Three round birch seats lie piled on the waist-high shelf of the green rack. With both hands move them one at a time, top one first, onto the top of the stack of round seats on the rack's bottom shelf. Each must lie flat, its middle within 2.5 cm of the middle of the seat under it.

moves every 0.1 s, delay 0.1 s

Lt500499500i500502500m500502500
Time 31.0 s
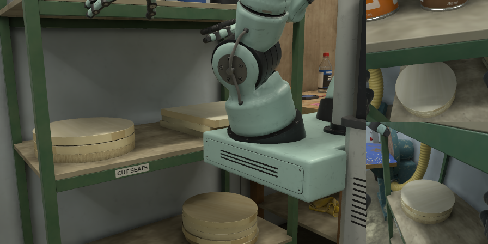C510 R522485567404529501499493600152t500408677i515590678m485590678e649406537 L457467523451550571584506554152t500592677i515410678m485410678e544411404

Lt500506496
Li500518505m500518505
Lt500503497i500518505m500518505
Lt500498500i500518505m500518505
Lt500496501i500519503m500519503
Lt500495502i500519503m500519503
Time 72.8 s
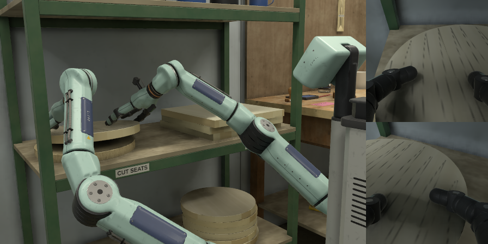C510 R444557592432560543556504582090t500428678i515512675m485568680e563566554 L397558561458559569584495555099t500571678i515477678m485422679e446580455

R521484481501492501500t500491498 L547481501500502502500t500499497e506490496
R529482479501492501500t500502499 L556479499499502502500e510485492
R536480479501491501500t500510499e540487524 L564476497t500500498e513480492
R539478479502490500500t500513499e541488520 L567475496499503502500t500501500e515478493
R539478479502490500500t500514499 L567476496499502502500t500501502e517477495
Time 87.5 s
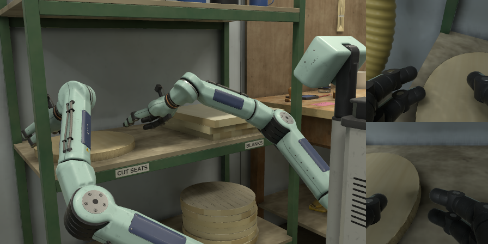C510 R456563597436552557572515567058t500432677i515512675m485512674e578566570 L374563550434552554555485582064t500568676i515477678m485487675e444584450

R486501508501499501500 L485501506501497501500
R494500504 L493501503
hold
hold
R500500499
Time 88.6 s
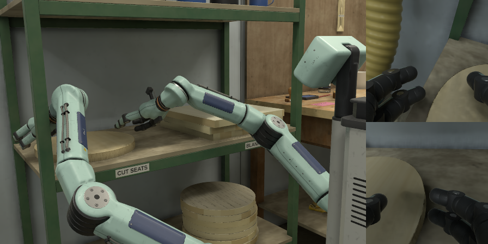C510 R451567600435551557572515568058t500432677i515512675m485512674e576569571 L369567552431551552552485584064t500568676i515477678m485487675e443587451

R494517498499498500500 L508517504500504500500e493515493
R491509497499497500500 L517509507500507500500e495511494
R490502495500496500500 L522501509499510500500
R491499493502496499500 L522500509498510501500
R493501493502495498500 L522501510498511501500
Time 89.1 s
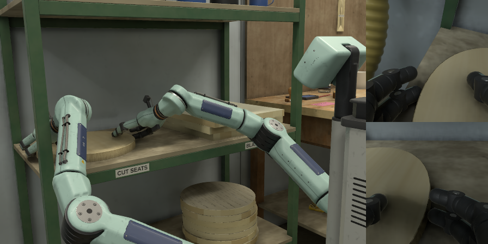C510 R447572598433551554569515571059t500432677i515512675m485515675e574572572 L375572555436551558561486578068t500568676i515477678m485479677e441591447

R492502491502495498500 L523502511498511501500
R491502490502495499500 L524503512498511500500
R490503488502494499500 L526503512499511500500
R489504487502494498500e493506500 L528504512499511500500t500503500
R489505486502494498500e492506499 L530505512498511500500t500506500e497506501
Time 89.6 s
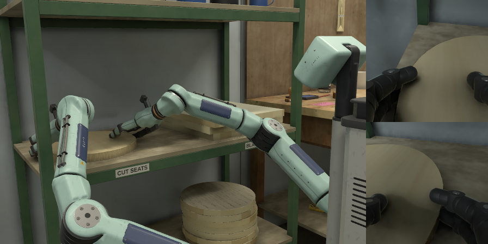C510 R445571595431551552564508577067t500432677i515512675m485531678e573572572 L384572558445550567574493567082t500568676i515477678m485450682e440593445

R488505485501494499500 L531505513498511499500
R487506483501493499500t500498500 L534506514497512500500t500506500
R486504482501493499500t500493500 L535504514497512500500t500507500
R486502482500493500500t500490499 L534501513497511500500
R487496484t500489499 L530495513497509500500
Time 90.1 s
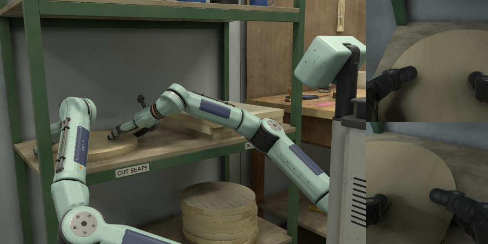C510 R443571591430552549559504581084t500428677i515512675m485556680e572572571 L393571560455550574584495554101t500573677i515477678m485422679e439596444

R489488487500495501500t500491499 L524487513t500493499
R490481487t500503500 L519480511t500489498
R491476485t500508501 L517474508t500489498
R492480484t500510501 L516479508t500491499e505488511
R491489484t500506500 L515487507t500497501
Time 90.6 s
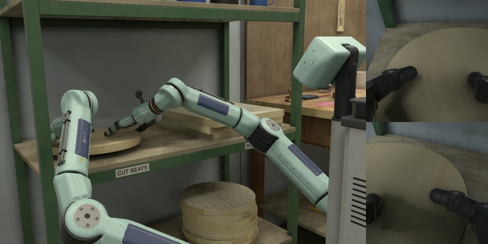C510 R443565591430553549559504581089t500429677i515512675m485568680e570570566 L396565561458552574585495552093t500566675i515477678m485422679e441590447

Rt500504500 Lt500500503
hold
hold
Rt500498500
Re493506501
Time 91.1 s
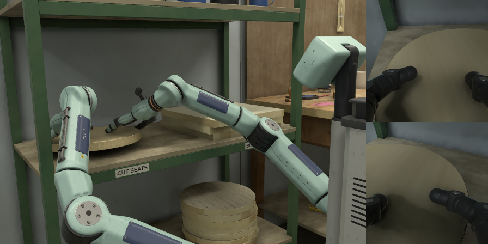C510 R442565591430552548559504581086t500432677i515512675m485569680e569570566 L396565561458552575585495552093t500565678i515477678m485422679e441590447

R492495485t500499500e491510502
Rt500501500e489512502
Re489512501
Re489512501
Re489512500
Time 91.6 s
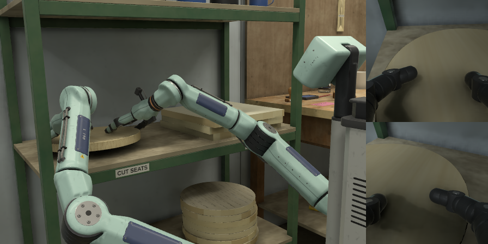C510 R442565591430553548559504581087t500431677i515512675m485569680e566575568 L396565561458552575585495552093t500566678i515477678m485422679e441590447

Re489512500 L515494508
R494494484e490511500 L517493508
R500491484e498505502 L523490507
R508486483e507498505 L532485506
R519480482e516492509 L543479505
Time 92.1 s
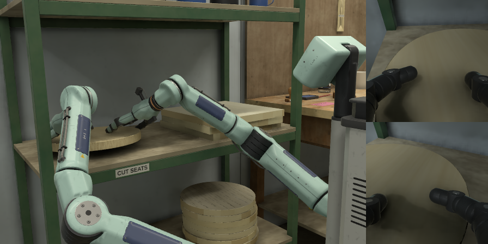C510 R445563591430552548559504581087t500432677i515512675m485569680e566578570 L399564561458552575585495552093t500566678i515477678m485422679e442589446

R527475481501494501500e522489511 L552474503
R534472481 L558471502
R537470481501494501500 L562469501
R540470481502494501500 L564469501
R540471480 L565470500499503502500e518473503
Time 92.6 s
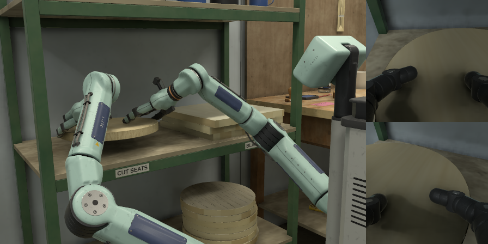C510 R464553589429552548558504581088t500432677i515512675m485571680e582570577 L418553559458551574585495552093t500565678i515477678m485422679e448578443

R541473478 L566472498e518474503
R541475476 L566474495499504502500e518474501
R543478474500496500500t500499500e530487502 L567478493
R543482473500497500500t500497500e530488500 L567482490499505501500
R543486471501498500500t500499500e530488498 L566486488498505501500
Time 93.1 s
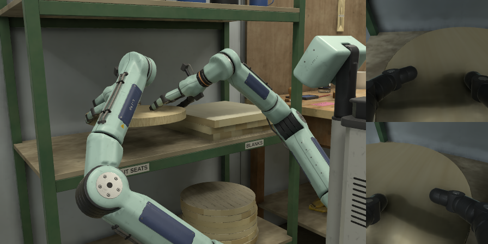C510 R492542583430553548559504581091t500431677i515512675m485575679e601563580 L447542553458552574585495552093t500565678i515477678m485422679e455568441

R543489468501499500500t500501500e531487497 L565489485498505501500
R542493467500499499500t500501500e530487495 L565493483498505501500t500507498
R542496466500500499500e529488493 L564496482498505501500t500513496
R542497466500500499500t500501500e528489492 L563497482498505501500t500517495
R542497467501501499500t500499500e528489491 L562497481t500515496
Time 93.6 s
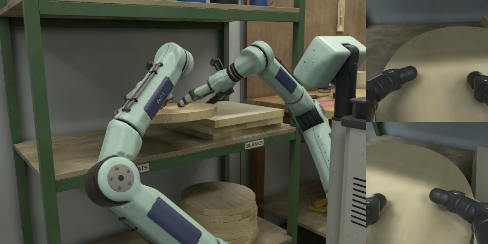C510 R515540572434554551563505577092t500431677i515512675m485577679e619556578 L470540544460554574587495550102t500574675i515477678m485421679e462562437

R542498468500501499500t500497500 L563496481499505500500t500501500
R542498468500501499500t500495500 L562496481499505500500t500490503
R542498468500501499500t500497500 L561497481498505500500t500486503e516484507
R543498468500502499500t500498500 L561497480t500490502e513486518
R543498469500502499500 L561497480499504500500t500490502e513486525
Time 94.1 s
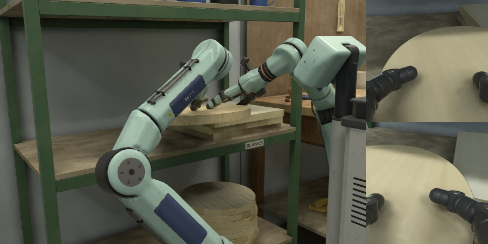C510 R540541560439557555569505572096t500427677i515512675m485579678e636552572 L496541532463556574588496547103t500573676i515477678m485418678e467556438

R543498470501502499500t500501500 L560498480499504500500t500490502e517484523
R542502470501502499500t500503500 L558503480498504500500t500492503e519484519
R538510471501503499500t500505500 L554510481498505501500t500497502e517486515
R529524475500503499500 L544524486499505501500t500502502e507494517
R518537480501502499500 L532538491t500506500e496502520
